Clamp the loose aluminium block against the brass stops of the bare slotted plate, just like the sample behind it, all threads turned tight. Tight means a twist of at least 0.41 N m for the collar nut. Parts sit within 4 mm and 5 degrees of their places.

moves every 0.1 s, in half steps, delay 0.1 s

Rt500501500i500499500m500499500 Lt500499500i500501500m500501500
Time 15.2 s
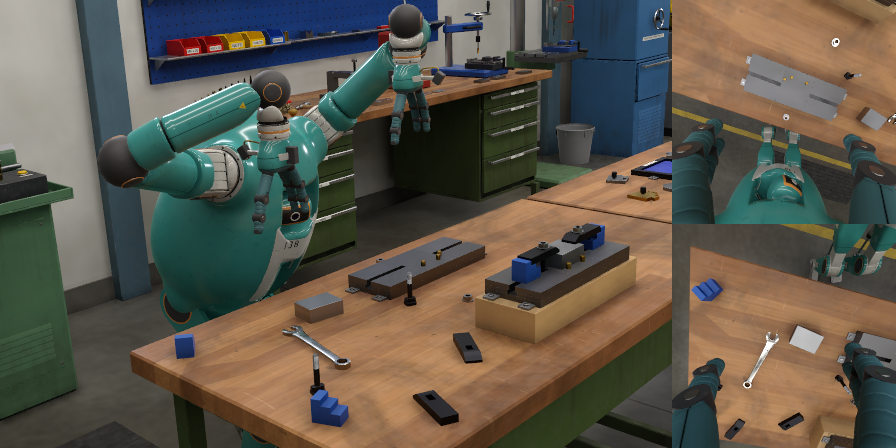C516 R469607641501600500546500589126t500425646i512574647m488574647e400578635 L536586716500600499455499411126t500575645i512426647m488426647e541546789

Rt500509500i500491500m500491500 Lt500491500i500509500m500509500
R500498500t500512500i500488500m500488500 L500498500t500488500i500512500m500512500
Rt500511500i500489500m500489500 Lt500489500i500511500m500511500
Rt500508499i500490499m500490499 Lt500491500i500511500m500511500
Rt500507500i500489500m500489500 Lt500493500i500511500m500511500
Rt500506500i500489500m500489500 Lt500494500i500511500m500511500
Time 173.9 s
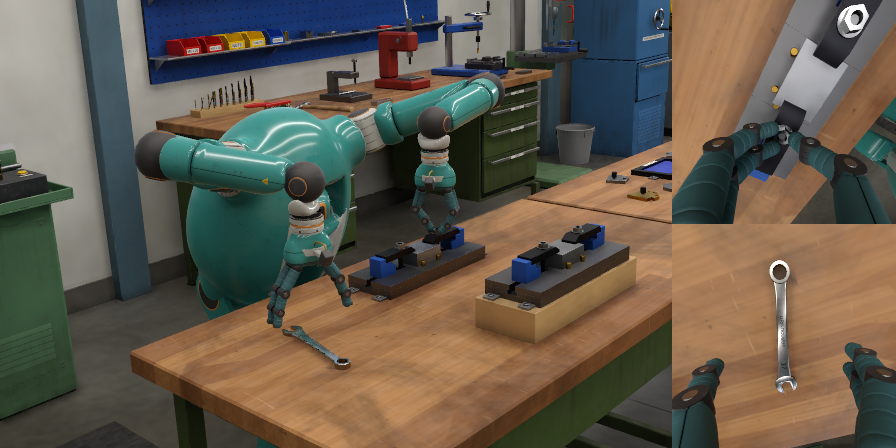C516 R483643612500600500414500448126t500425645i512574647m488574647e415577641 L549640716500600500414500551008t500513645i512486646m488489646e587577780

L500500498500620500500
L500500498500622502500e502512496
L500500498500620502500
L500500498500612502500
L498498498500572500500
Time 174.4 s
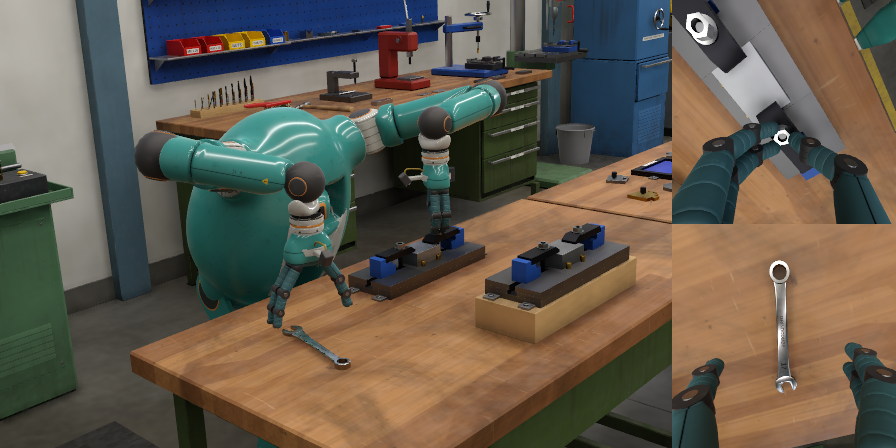C516 R483643612500600500414500448126t500425645i512574647m488574647e415577641 L550640716500600500511500599008t500513645i512486646m488489646e588581780

L498500498500528500500
hold
hold
R498508500t500505500i500496500m500496500 L498498498t500493497i500507497m500503499
R498516500t500513500i500488500m500488500 Lt500498499i500502499m500501499
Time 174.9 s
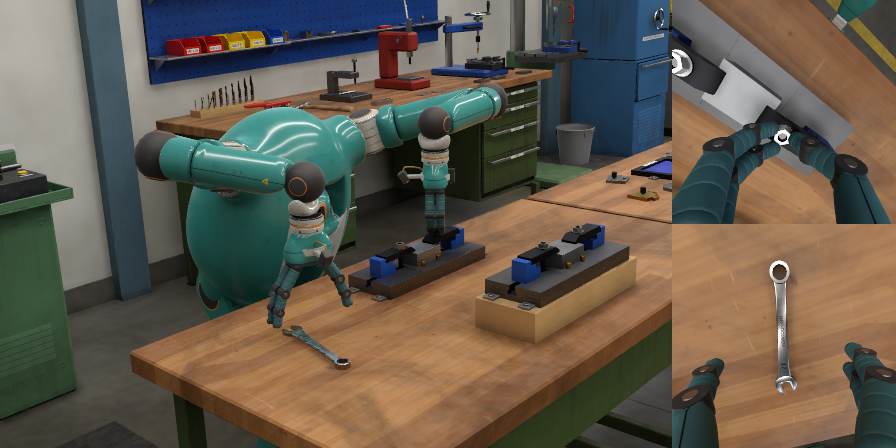C516 R483644612500600500414500448126t500427646i512571647m488571647e415577641 L550640716500600500516500599009t500514645i512486646m488489646e588581779

R498530498i500488500m500488500 L498496498t500501500i500499500m500499500
R500538498t500510500i500489500m500489500 Lt500502500i500498500m500498500
R500532500t500507500i500489500m500489500 L500494500t500503500i500496500m500496500
R500520500t500506500i500489500m500489500 L500492500t500504500i500495500m500495500e498490502
R500510500t500505500i500489500m500489500 L500488500t500507500i500494500m500492501e498484506
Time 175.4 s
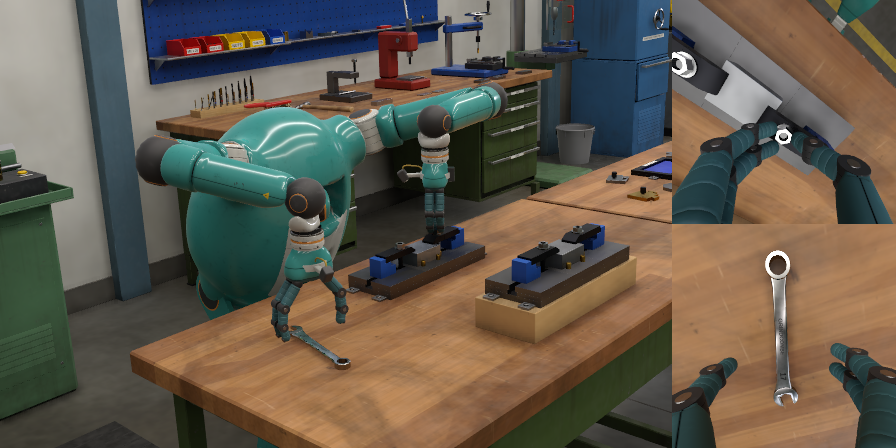C516 R483652612500600500414500448093t500442646i512553647m488553647e416579641 L549638715500600500516500599017t500518645i512482646m488485645e588580779

R500504500t500506500i500489499m500489499 L502484502m500493501e498486506
Rt500507499i500489494m500488494 L508484503500498500500m500494501e501494508
Rt500508500i500488490m500488490 L516488505500492500500i500498500
Rt500509499i500487485m500487485 L543494513500480500500
Rt500509496i500488489m500489489 L572498523500468500500
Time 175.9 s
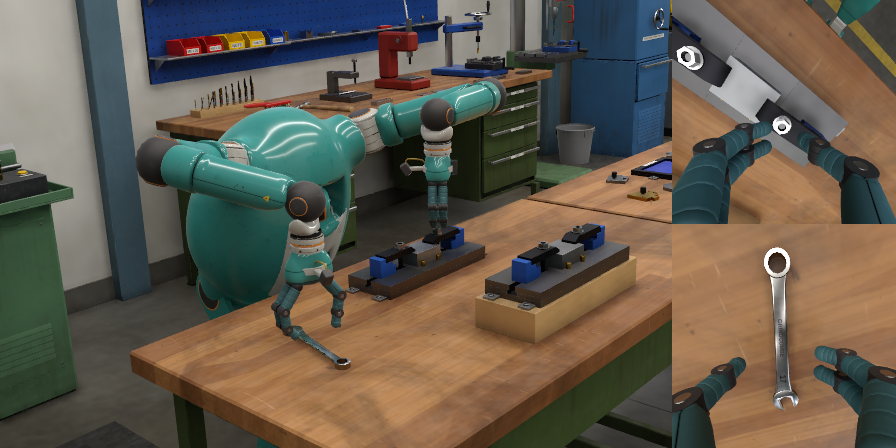C516 R483652612500600500414500448063t500453645i512533635m488533635e416579641 L556635718500600500506500600028t500523645i512478646m488479647e588578783

Rt500509492i500489493m500490493 L596500531500458500500
Rt500509489i500491498m500491498 L609504536500450500500
Rt500512487i500494499m500494499 L615508536500448500500e507502566
Rt500511491 L617510538500448500500
Rt500509495 L615510536500448500500
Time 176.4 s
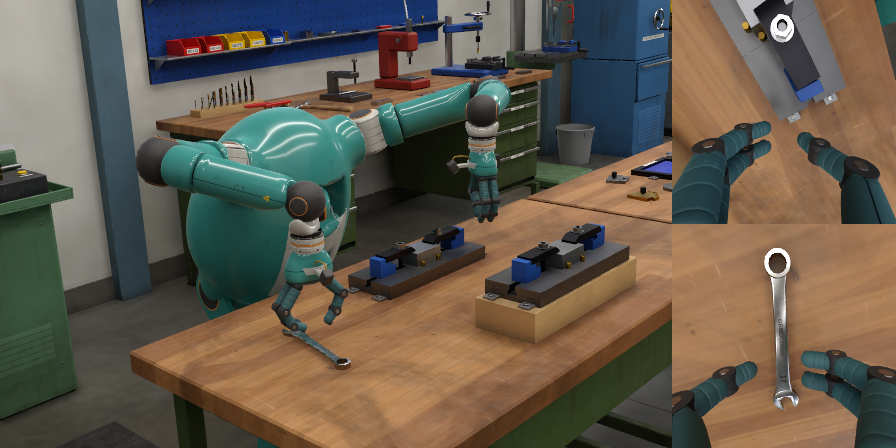C516 R483652612500600500414500448038t500469631i512524631m488524631e416579641 L582637727499600500466500594028t500523645i512478646m488479647e591580801

Rt500506499 L617514538500448498500
Rt500499502 L617516536500448498500
Rt500503500 L615514536500448500500
L615512536500448500500e501508512
L615512536500448498500e502504500
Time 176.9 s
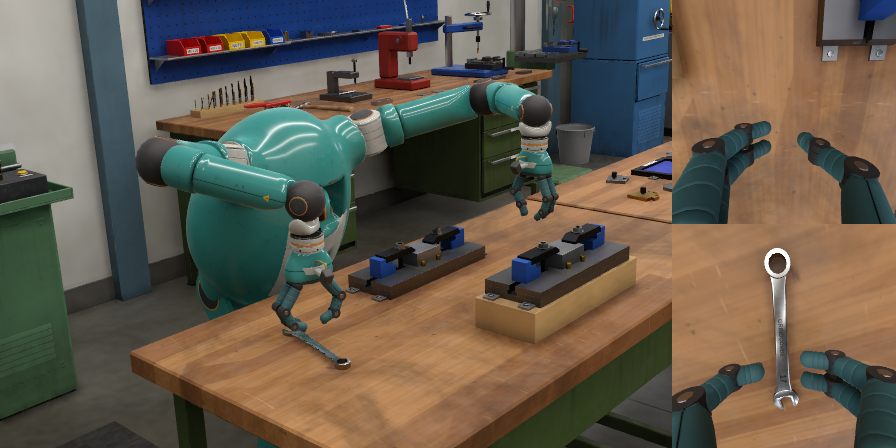C516 R483652612500600500414500448032t500474630i512523630m488523630e416579641 L614640737499600500425499567028t500523645i512478646m488478647e591583808

L611514534500452498500
L600514531500456498500
L576510523500466498500
L547504515500478498500
L521502507
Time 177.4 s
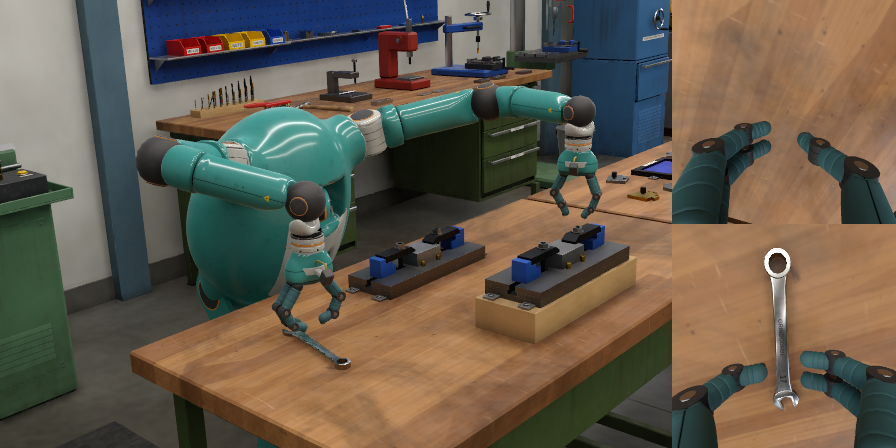C516 R483652612500600500414500448031t500475629i512523630m488523630e416579641 L637643745500600500407500536028t500523645i512478646m488478647e592586805

L506500502
hold
hold
L500500500500498500500
hold
R504506500
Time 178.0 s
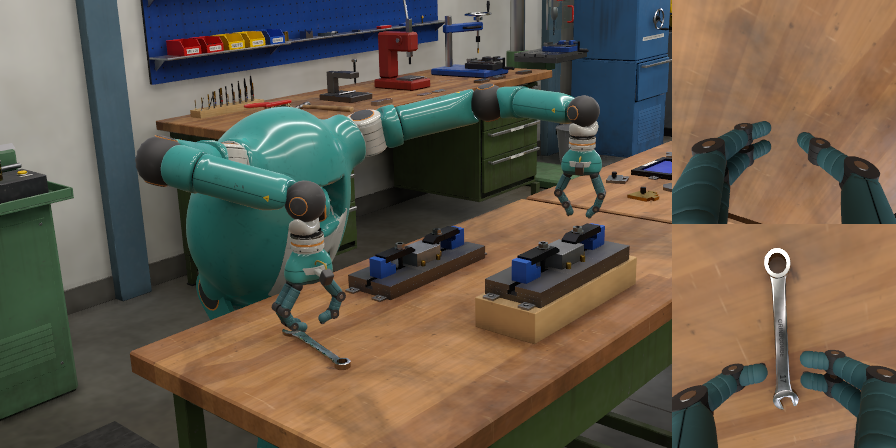C516 R483652612500600500414500448031t500475629i512523630m488523630e416579641 L637643746500600500406500535028t500523645i512478646m488478647e592586805

R508514497
R506524498
R502532500
R500538500
R500536500
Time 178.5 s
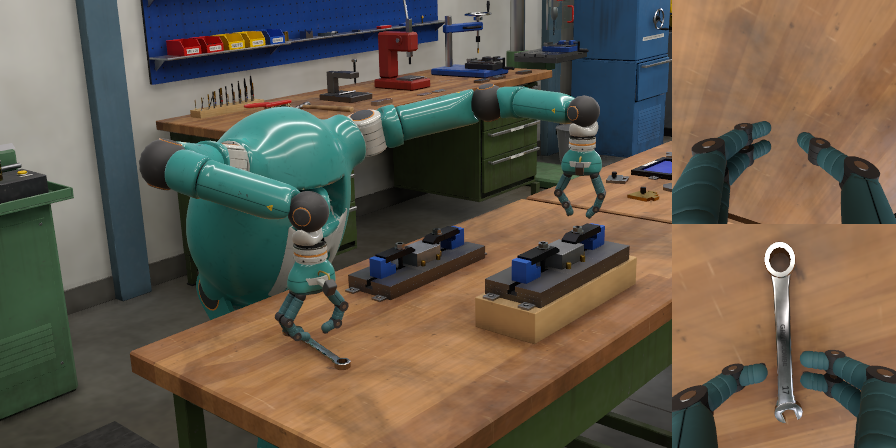C516 R484660612500600501414500448031t500475629i512523630m488523630e418581640 L637643745500600500406500535028t500523645i512478646m488478647e592586805

R500528500498500500500
R500518500
hold
R498504500
Rt500501500i500499500m500499500
Rt500503499i500497499m500497499
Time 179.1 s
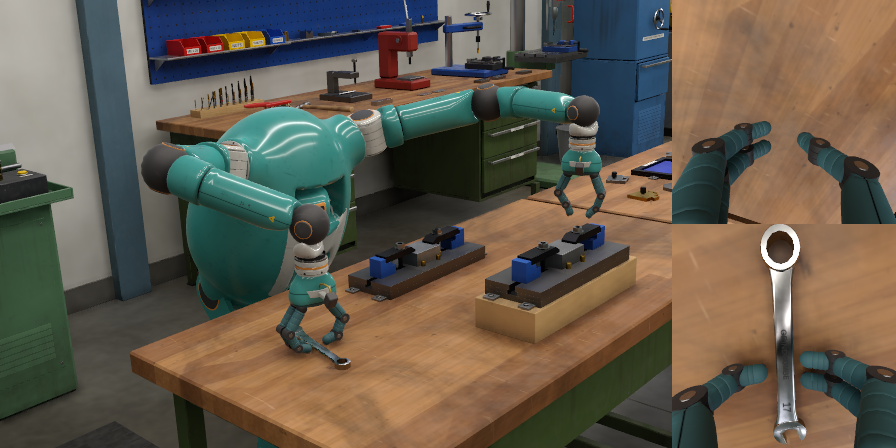C516 R484662612500600500414500448030t500476629i512523630m488523630e418583639 L637643746500600500406500535028t500523645i512478646m488478647e592586805

Rt500506498i500494498m500494498
Rt500510496i500491497m500491497
R500500500t500511496i500491497m500491497
R500494500t500509497i500492498m500492498
R502488500t500507498i500493498m500494498
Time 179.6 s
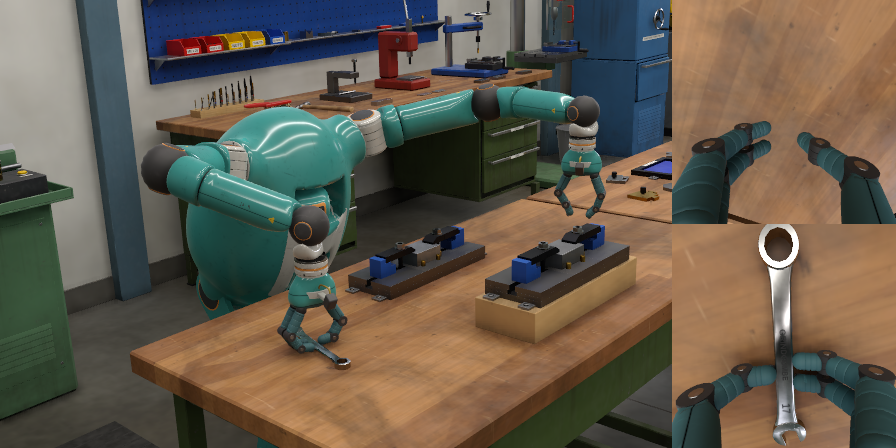C516 R484663612500600500414500448013t500485626i512515628m488515628e418583639 L637643745500600500406500535028t500523645i512478646m488478647e592586805

R500484500i500494499m500494499
R500482500500498500500t500508497i500493498m500493498
R502478504500490500500t500509496i500491497m500491497
R505470510502480500500t500510495i500490496m500490496
R507452518502462500500t500510495i500489495
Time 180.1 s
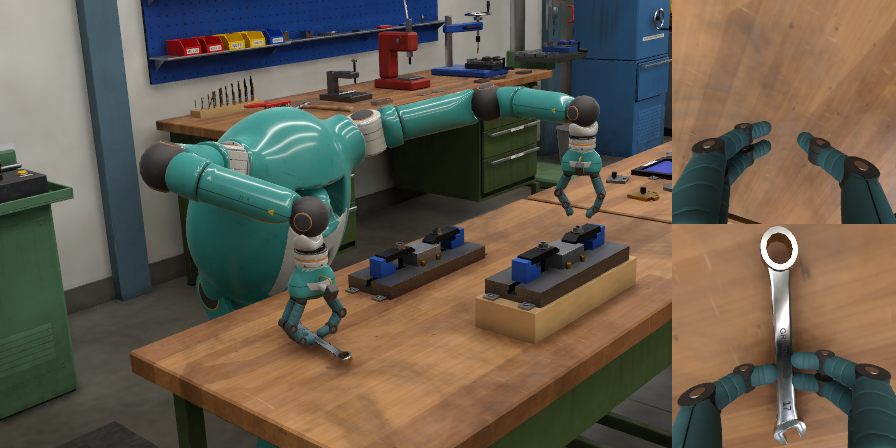C516 R485657613500600500418500442012t500486628i512515630m488515630e417581640 L637643745500600500406500535028t500523645i512478646m488478647e592586805

R510434525500444500500m500489494
R512426531500434500500i500489494m500489494e497474508
R512426533502432500500
R512438533502432500500
R510452531500430500500
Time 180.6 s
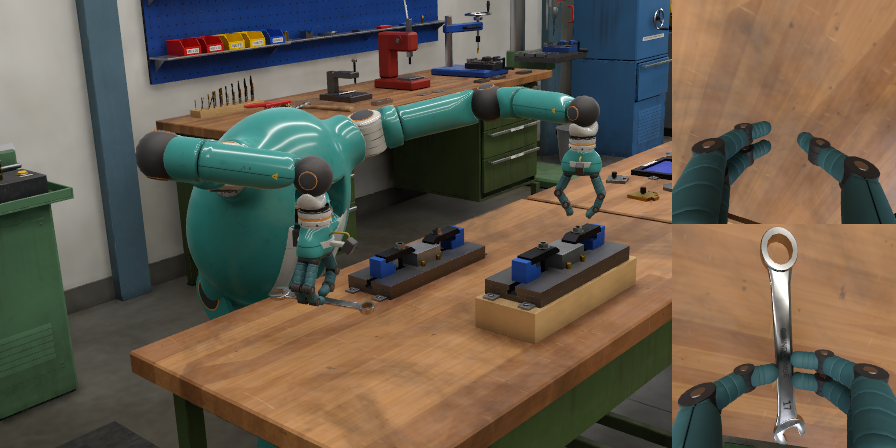C516 R488638622500600500470500405011t500486628i512514631m488515631e416576642 L637643745500600500406500535028t500523645i512478646m488478647e592586805

R510474531500428502500
R512490531502430502500
R514498533502430500500
R512500531502430500500e504492502
R510500531502430500500
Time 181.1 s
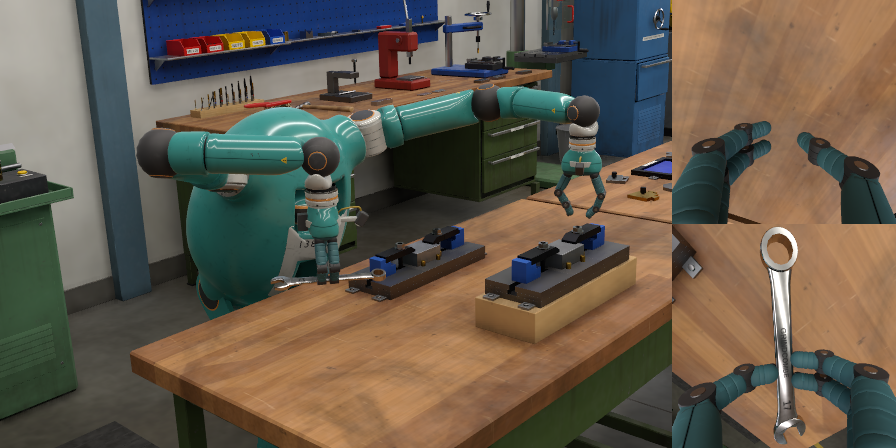C516 R490636629500600500528500404011t500486628i512514631m488515631e417575642 L637643745500600500406500535028t500523645i512478646m488478647e592586805

R512498533502430500500
R512500533502430500500
R512500533500430500500
R512498531500430500500
R510500531502430500500
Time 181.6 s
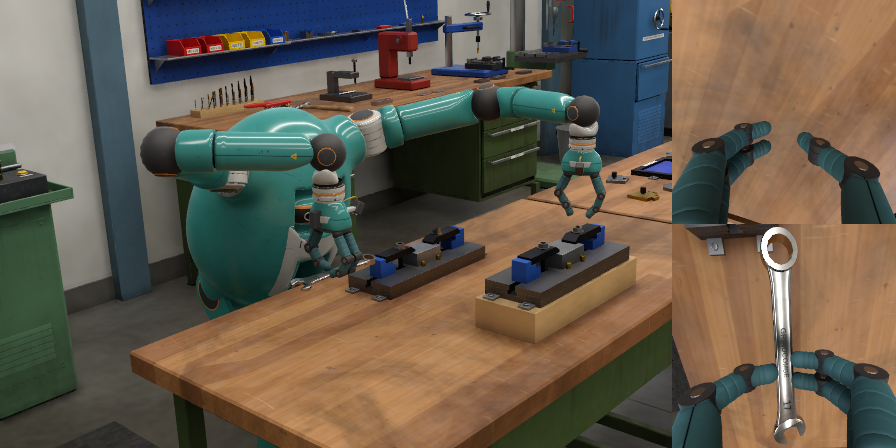C516 R494636639500600500584500446011t500486628i512514631m488515631e419575641 L637643745500600500406500535028t500523645i512478646m488478647e592586805

R510500531502432500500e508496499
R512500531502432500500e510496499
R512498533500430500500e512496499
R510500533500430500500e512498499
R512498531502430500500
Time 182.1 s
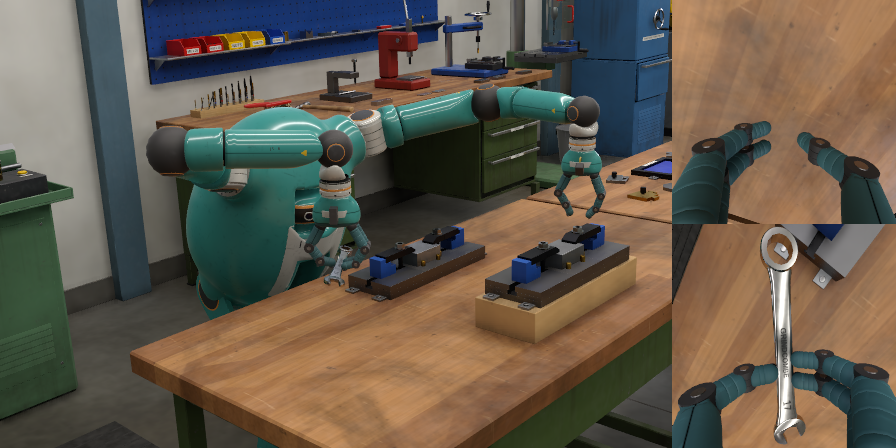C516 R496636648500600500600500507011t500486628i512514631m488515631e422575641 L637643745500600500406500535028t500523645i512478646m488478647e592586805

R512498531502430500500
R512498533502430500500
R510500533500430500500t500510496i500488493
R510500531500432500500
R512500531502432500500e516498499
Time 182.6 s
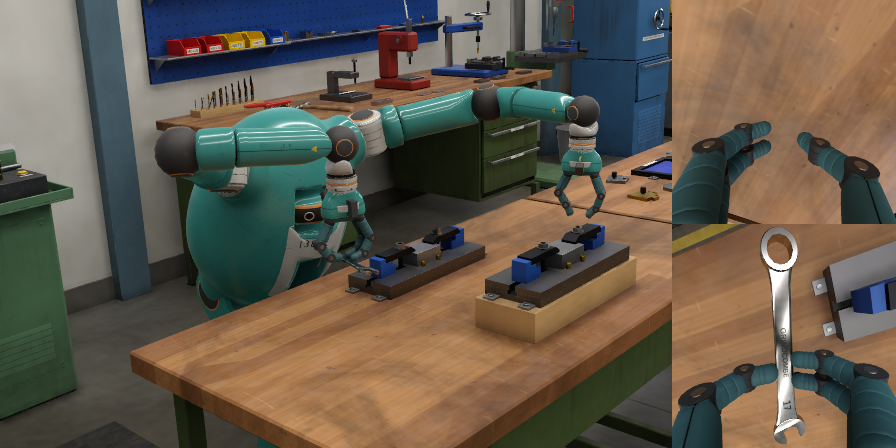C516 R499636655500600500579500561011t500486628i512514631m488514631e426576640 L637643745500600500406500535028t500523645i512478646m488478647e592586805

R512500531502430500500e520494501
R512498533500430500500
R512498533500430500500
R510500531500432500500
R510500531502430500500
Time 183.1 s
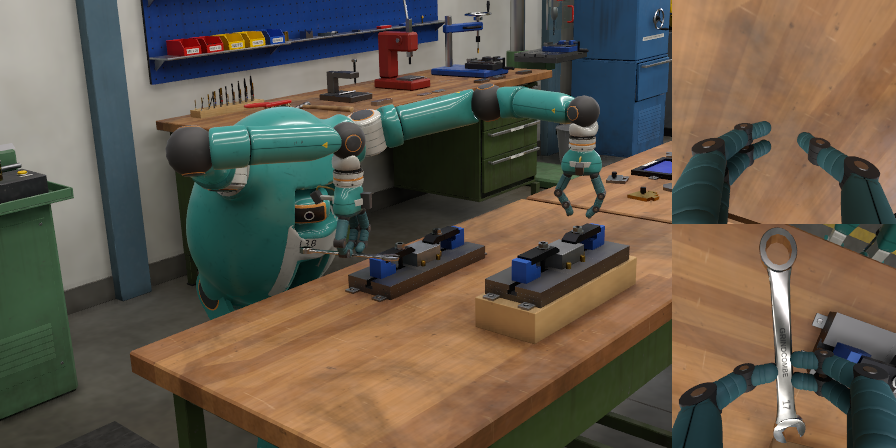C516 R502636665500600500520500598012t500486629i512514631m488514631e431575640 L637643745500600500406500535028t500523645i512478646m488478647e592586805

R512498533502430500500e522498500
R512498533500432500500
R512498533500430500500
R510500531500432500500
R510500527500438500500
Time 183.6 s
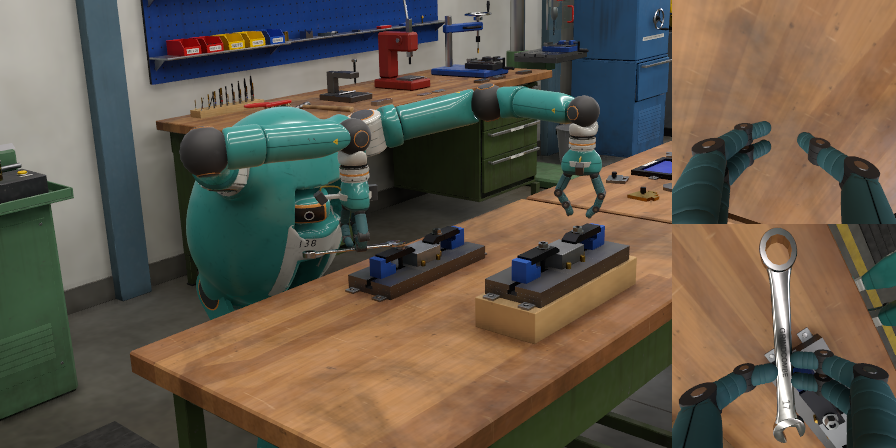C516 R505636673500600500463500593012t500485629i512514631m488514631e438576640 L637643745500600500406500535028t500523645i512478646m488478647e592586805

R508504522500454500500
R505510514500470500500e510498501
R502518506500486500500e506504500
R500522502e504510498
Re500506498
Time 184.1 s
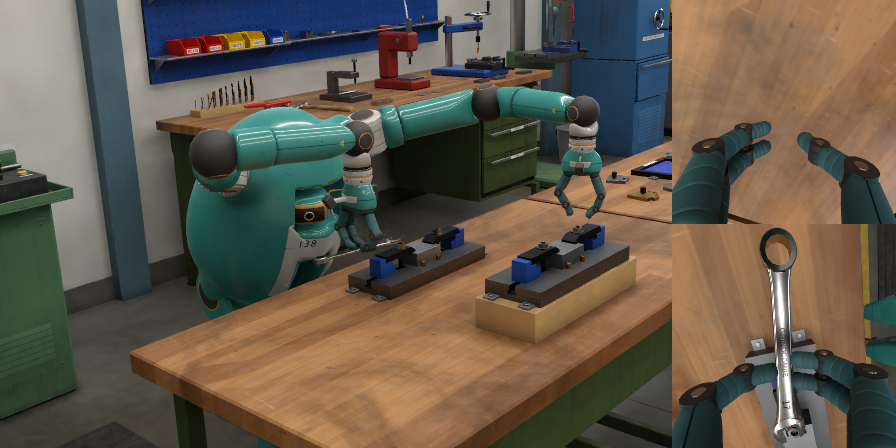C516 R506640676500600500441500581012t500485629i512514631m488514631e441578640 L637643745500600500406500535028t500523645i512478646m488478647e592586805

R500504500500500500500
hold
hold
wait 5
R498504498t500511493i500489493
R498508498
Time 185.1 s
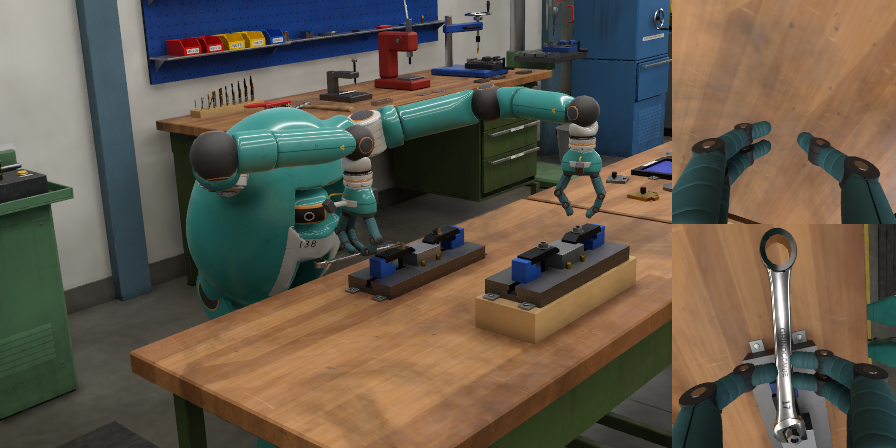C516 R506641676500600500441500581012t500485629i512514631m488514631e441578640 L637643745500600500406500535028t500523645i512478646m488478647e592586805

R500506500
hold
hold
hold
R502498500504500504500
R504498502511500509500
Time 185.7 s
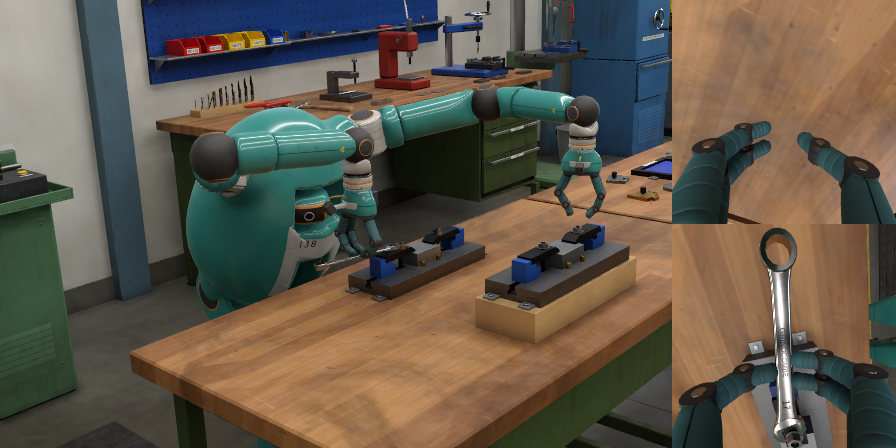C516 R506641676499600501441499581012t500486629i512514631m488514631e441579640 L637643745500600500406500535028t500523645i512478646m488478647e592586805

R506500504513500511500
R506500502511500509500
hold
hold
hold
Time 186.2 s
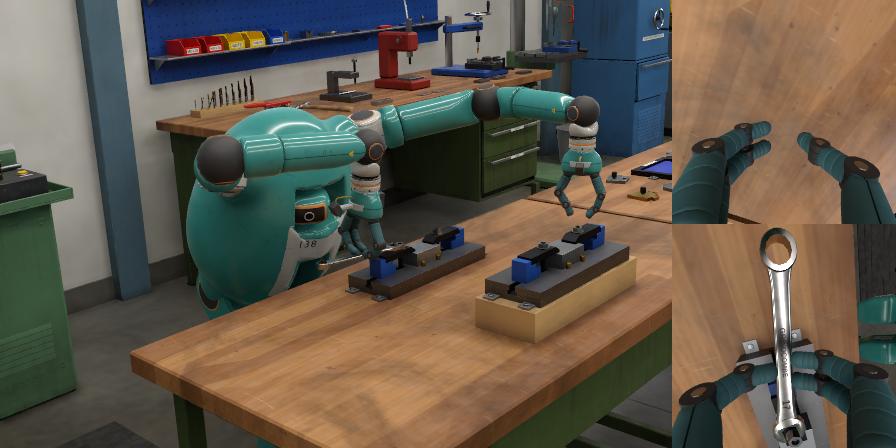C516 R507641677492599508442489580012t500486629i512514631m488514631e444580640 L637643745500600500406500535028t500523645i512478646m488478647e592586805

R500500500500500502500
R500500502502502502500
R502500504
R504498506502500502500
R507498508
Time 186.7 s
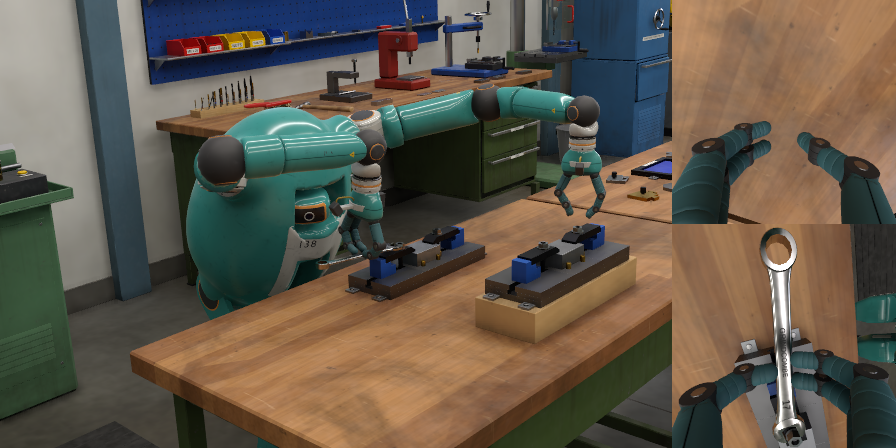C516 R507641677491599509442487581012t500486629i512514631m488514631e445580640 L637643745500600500406500535028t500523645i512478646m488478647e592586805

R509500509
R511500511
R511500511
R507500510
R505500508
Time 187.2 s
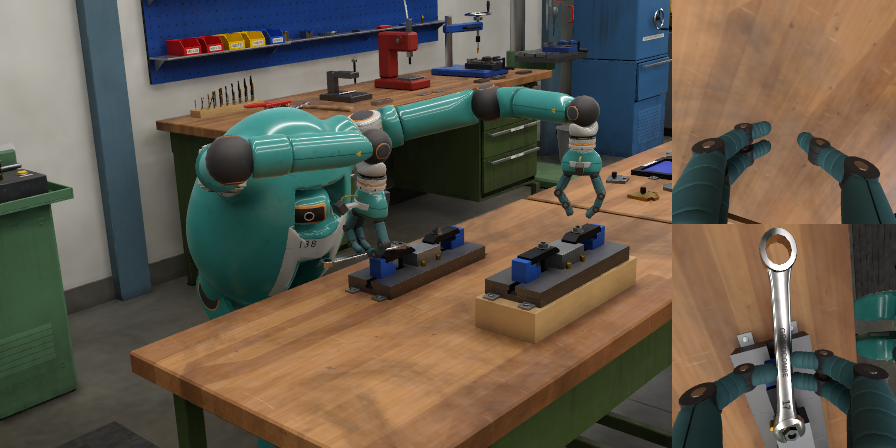C516 R509642680491599509442487581012t500486629i512514631m488514631e448580640 L637643745500600500406500535028t500523645i512478646m488478647e592586805

hold
hold
hold
R494498506500512500500
R489498515500524500500
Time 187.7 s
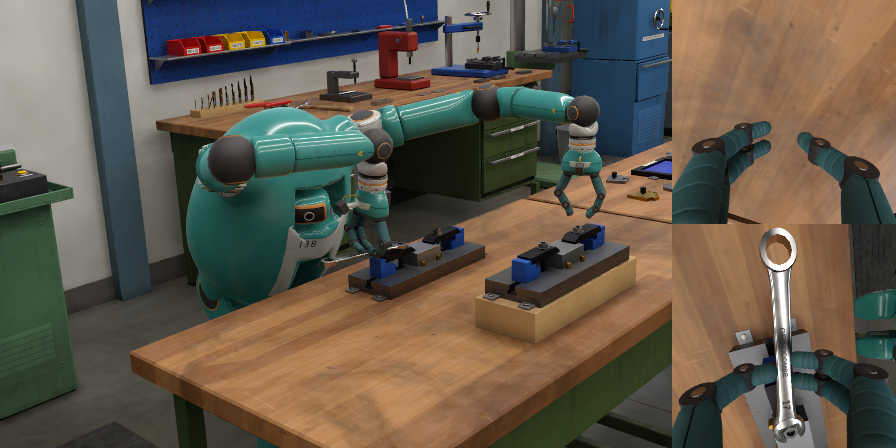C516 R509642681491599510445487582012t500486629i512514631m488514631e449580640 L637643745500600500406500535028t500523645i512478646m488478647e592586805

R484498529500544498500e486488501
R481500543500560498500e486482503
R484500551500570500500e492480505
R490498555500572500500e502482506
R498498556500574500500e511480507
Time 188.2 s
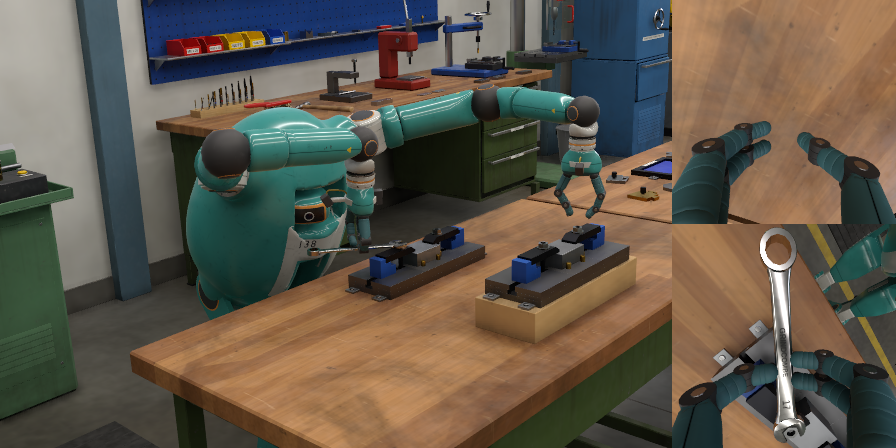C516 R505642692497599513494487599012t500486629i512514631m488514631e447576641 L637643745500600500406500535028t500523645i512478646m488478647e592586805

R506498556500574500500e521482509
R514500555500574500500e531482512
R520498555500574498500e539476519
R528498550500574498500e544472523
R535498546502574498500e550474529
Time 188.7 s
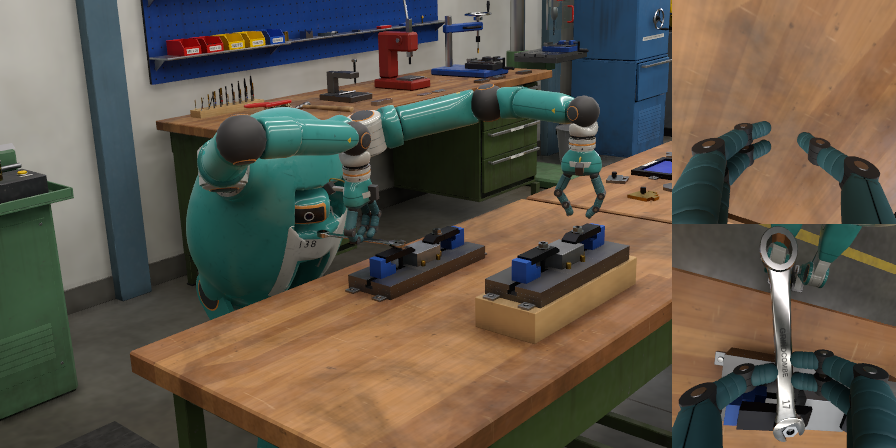C516 R510642708507599511563487576012t500485629i512514631m488514631e456570646 L637643745500600500406500535028t500523645i512478646m488478647e592586805

R541498539500574500500e554474532
R545498535500574500500e555474536
R550500531500574498500
R554498522500572498500
R555498514500572498500
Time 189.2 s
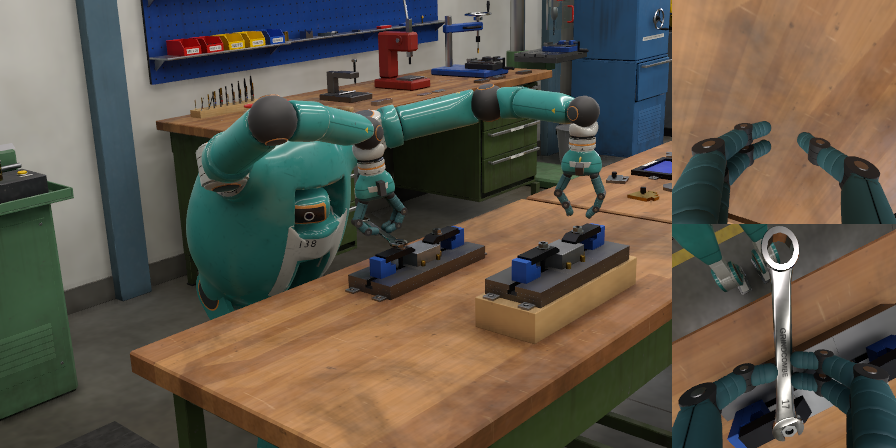C516 R521641716512599505596487526012t500485629i512514631m488514631e470564655 L637643745500600500406500535028t500523645i512478646m488478647e592586805

R557500508500572498500e543482539
R556498500500572500500e537482538
R552498494500566500500e532488534
R540500493500550498500e522494523
R526498494500532498500
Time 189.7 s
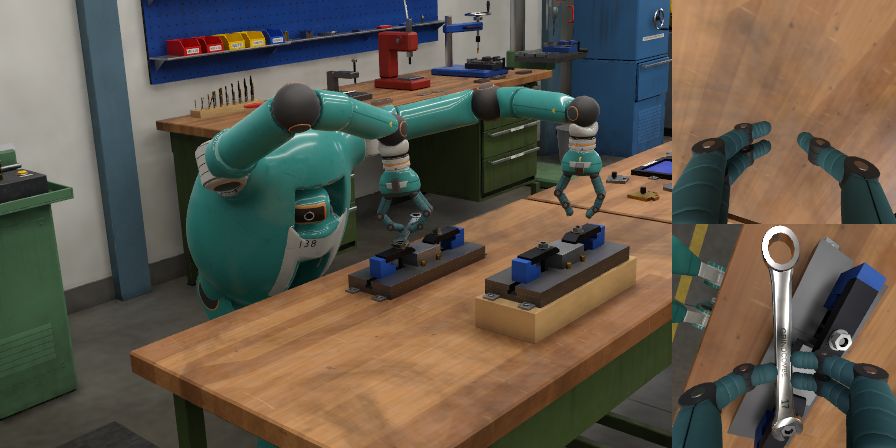C516 R534642716513599497593487467012t500485629i512514631m488514631e479561664 L637643745500600500406500535028t500523645i512478646m488478647e592586805

R512498497500516500500
hold
L500500500
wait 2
R498500502500496500500
R496500504500494500500
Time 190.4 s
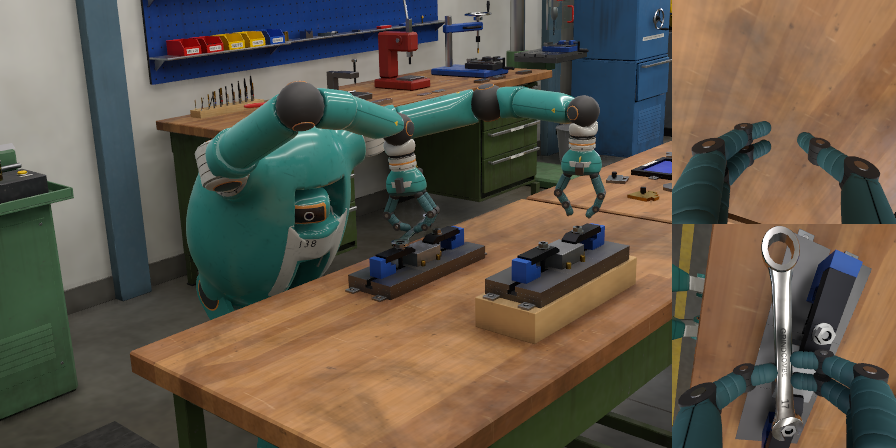C516 R536642715513599497591487460012t500485629i512514631m488514631e480561665 L637643745500600500406500535028t500523645i512478646m488478647e592586805

R499498508500494500500
R501498514
R502500522
R504500526
R504500522
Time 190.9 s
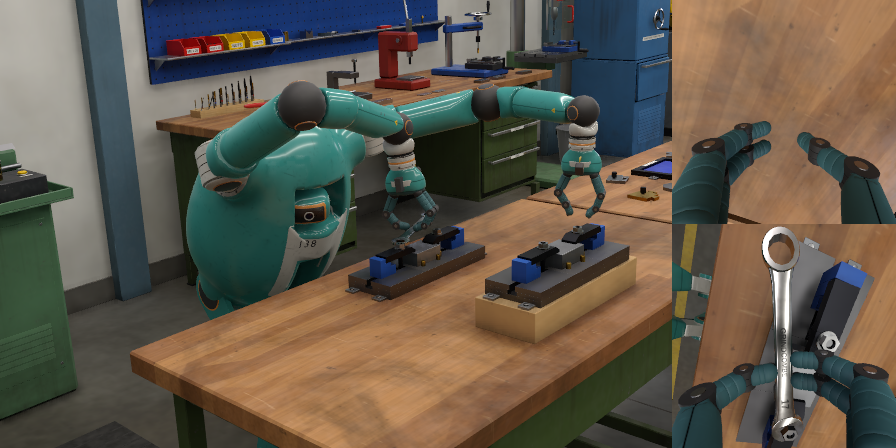C516 R536642720513599497591487462012t500485629i512514631m488514631e482561667 L637643745500600500406500535028t500523645i512478646m488478647e592586805

R499498516500498500500
R489498511500488500500
R477500510500476500500
R456500507500456500500
R440500504500438500500e466502466
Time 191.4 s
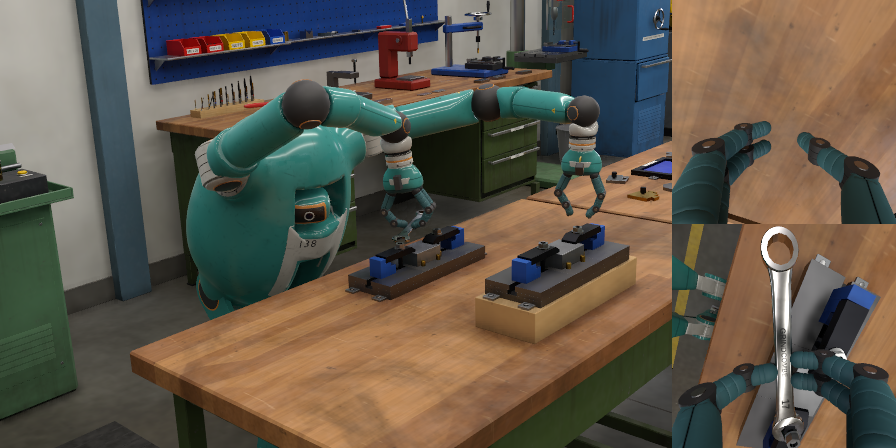C516 R533642723513599498596487474012t500485629i512514631m488514631e481561666 L637643745500600500406500535028t500523645i512478646m488478647e592586805

R430498497500428500500e455504459
R427500487500426502500e449512453
R428500477500424502500e442522448
R434500469500426502500e436522448
R439498458500424502500e428524449
